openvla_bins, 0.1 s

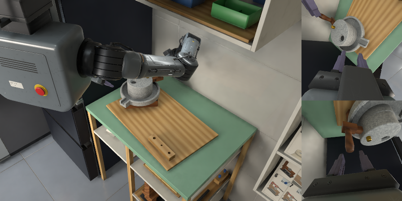R 54 -218 1543, -59 20 78, -61 53 -59, 46. L -204 -103 1408, 48 30 82, -37 92 -12, 38. Base. Camera 1125, 1 -74 -67

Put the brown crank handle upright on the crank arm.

133 131 112 123 132 131 124 128 128 128 128 128 128 104 128 128 128
